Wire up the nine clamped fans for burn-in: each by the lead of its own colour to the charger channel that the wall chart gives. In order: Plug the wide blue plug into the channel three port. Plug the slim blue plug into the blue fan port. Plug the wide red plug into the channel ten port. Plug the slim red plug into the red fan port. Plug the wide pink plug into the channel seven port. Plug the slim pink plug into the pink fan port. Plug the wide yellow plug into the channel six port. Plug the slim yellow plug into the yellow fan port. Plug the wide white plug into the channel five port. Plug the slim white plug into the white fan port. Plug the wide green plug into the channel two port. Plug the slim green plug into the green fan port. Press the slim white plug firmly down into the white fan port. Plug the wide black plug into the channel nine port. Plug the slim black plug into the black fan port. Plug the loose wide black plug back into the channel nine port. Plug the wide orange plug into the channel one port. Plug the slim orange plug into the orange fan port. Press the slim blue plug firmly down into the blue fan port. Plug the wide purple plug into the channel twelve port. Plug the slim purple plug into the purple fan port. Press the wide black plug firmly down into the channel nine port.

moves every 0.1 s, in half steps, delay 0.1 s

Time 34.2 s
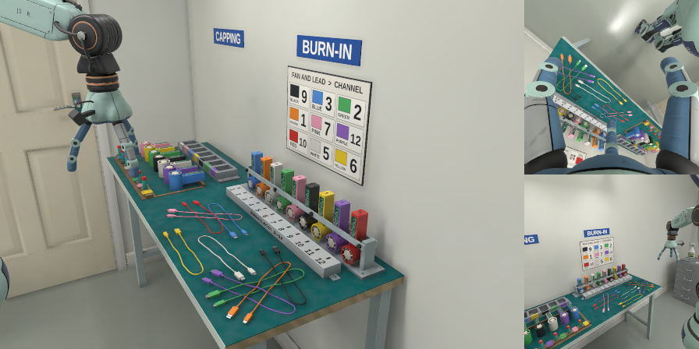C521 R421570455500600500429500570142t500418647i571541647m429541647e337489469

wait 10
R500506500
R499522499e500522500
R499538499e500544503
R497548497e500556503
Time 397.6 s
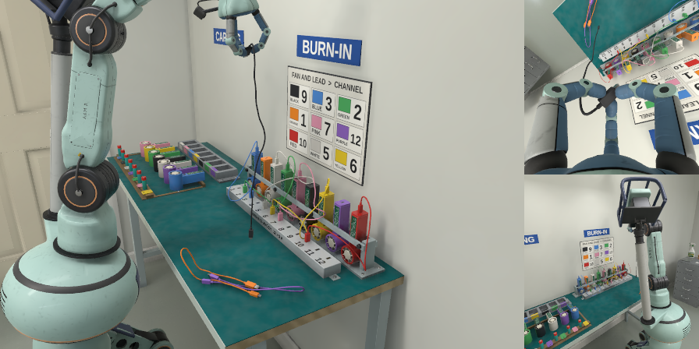C521 R489522510520598502550488586015t500483632i513507631m487507632e404508504

hold
hold
hold
hold
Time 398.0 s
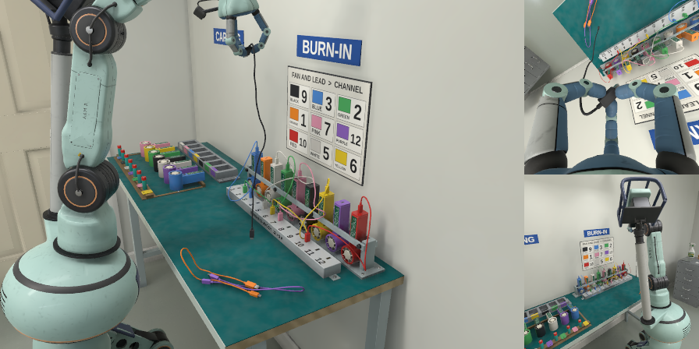C521 R489522510520598502550488586015t500483632i513507631m487507632e404508504

hold
hold
hold
hold
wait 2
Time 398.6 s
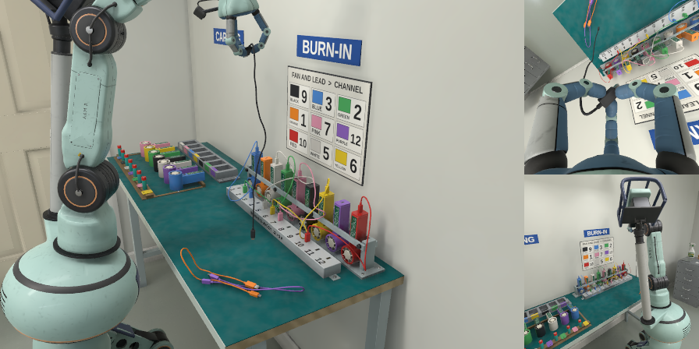C521 R489522510520598502550488586015t500483632i513507631m487507632e404508504

hold
R488502516
R476504536
R461508555499500501500
R450516570500500503500
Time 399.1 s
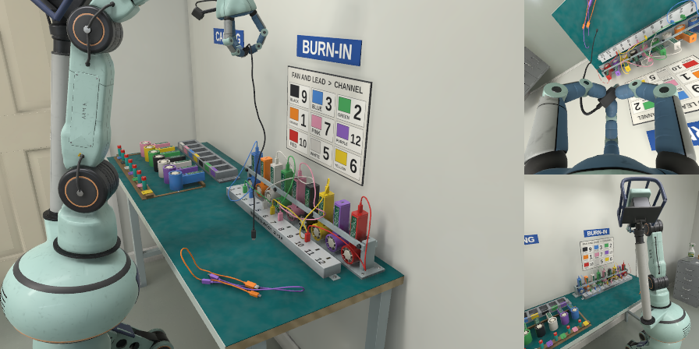C521 R487522514520598502550488586015t500483632i513507631m487507632e401508504

R440520582501500504500
R435522589500500506500i498498498m505495497
R432524595501500507500t500505497i498497497m506494495
R432524598501498507500i497497497
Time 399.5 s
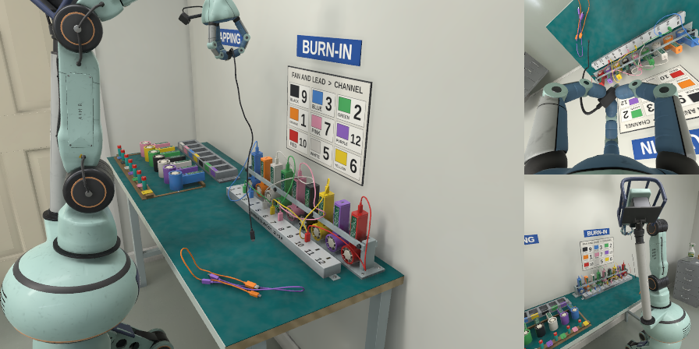C521 R474526531518598501550490586015t500483632i513507631m487507632e394507501

R434526593500498508500
R438534592501500510500
R460562575502500509500
R485588549502500509500
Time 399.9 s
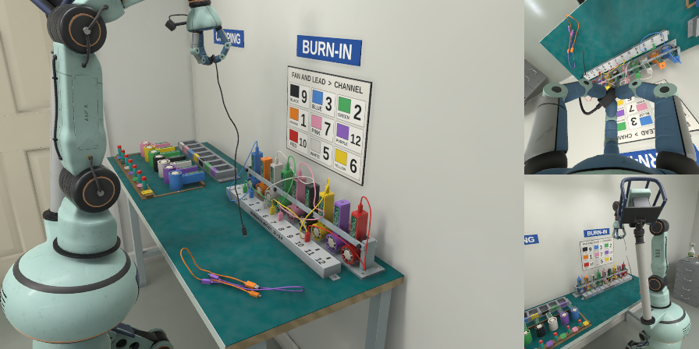C521 R460533551513599500551493586015t500483632i513507631m488507632e395507497

R512604519501500510500
R533610497501500510500
R540610488501500507500
R540612485501500507500
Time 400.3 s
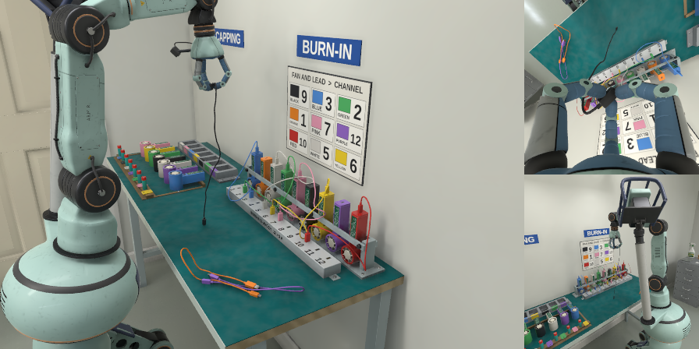C521 R460551558507600500551496586015t500483632i513507631m488507632e396507498

R539610486500500506500
R540608488500500506500
R540610488
R539608483499500501500
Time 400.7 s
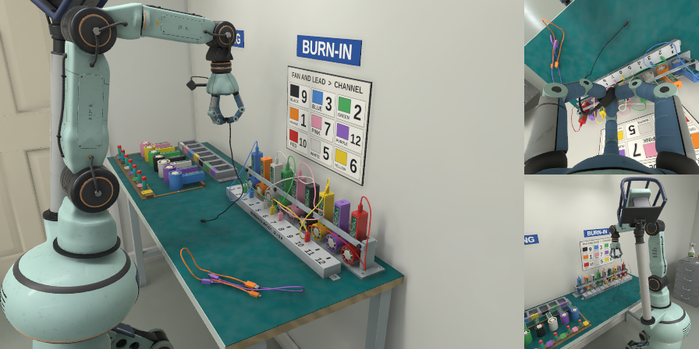C521 R470578554501600500551499586015t500483632i513507631m488507632e400508503

R537604466497500497500
R535598449493500493500
R531594442491502487500i498498498m505494496
R531594442489502485500
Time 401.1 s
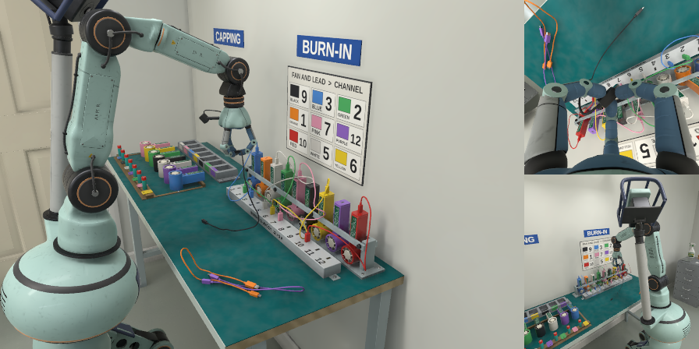C521 R479601547502600498551501586015t500483632i513507631m488507632e407509507

R532594443488502484500
R538594444487504482500
R549590453487502482500
R565586462487502482500
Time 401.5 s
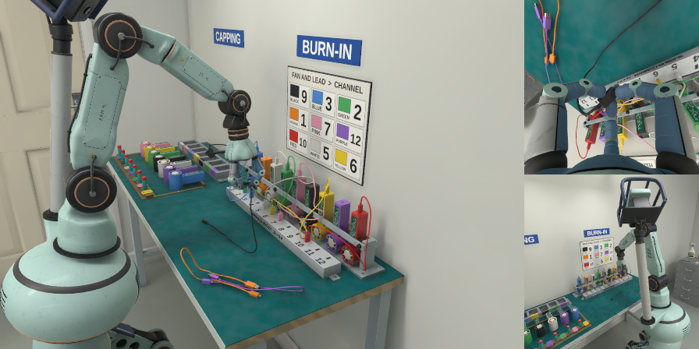C521 R486622534512599489553503585015t500483632i513507631m488507632e414511510

R584570482487502482500
R600556500488502484500
R607546516489502485500
R605546523491502487500
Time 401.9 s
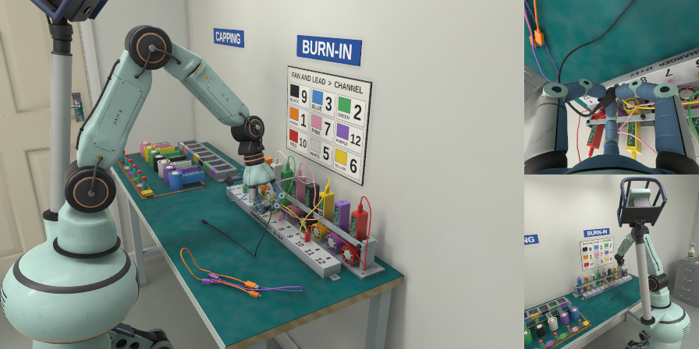C521 R501637529521596481555505584015t500483632i513507631m488507632e431520517

R585552522
R560556518497500494500
R536548513
R519536509i494497497m508496495
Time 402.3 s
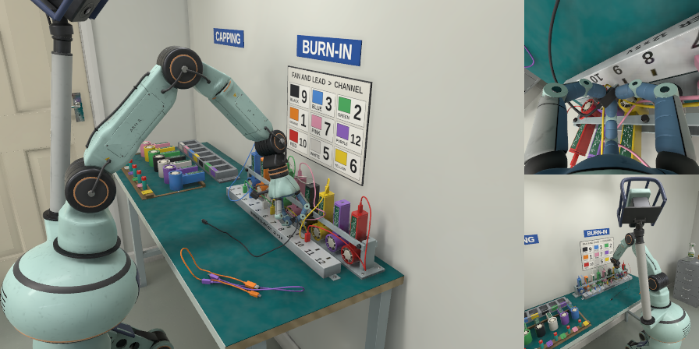C521 R522650533527593475556506582015t500483632i513507631m488507632e446532523

R510522505t500505498i496498498m507497496
Rt500504498m505497497
Ri497498498
Ri496498498m505496497
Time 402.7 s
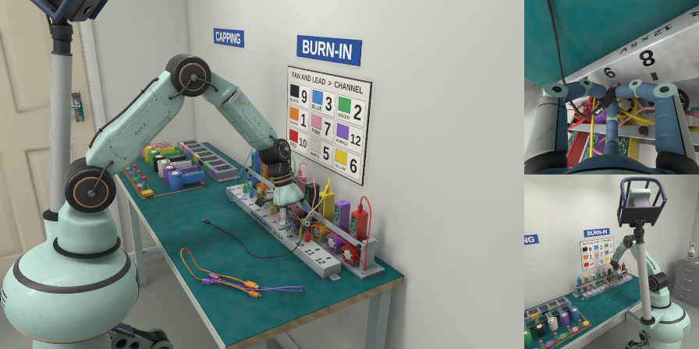C521 R525655534528593475556505583015t500483632i513507631m489508632e450536525

hold
R506504500500500497500
R510508499499502496500
R510510499
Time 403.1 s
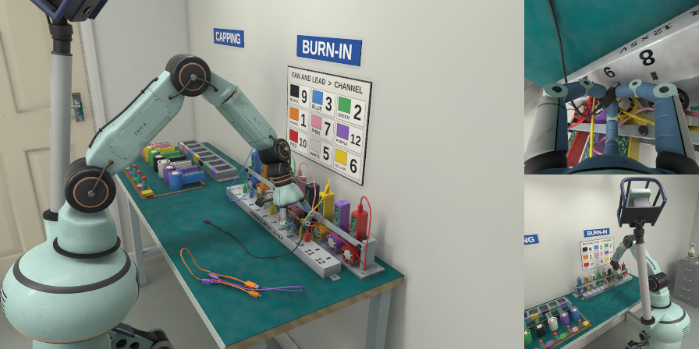C521 R525655534529592475556505583015t500483632i513507632m488508632e450536525

R506510497
R502508496498500504500
R499504499495500507500
R499502501494500511500
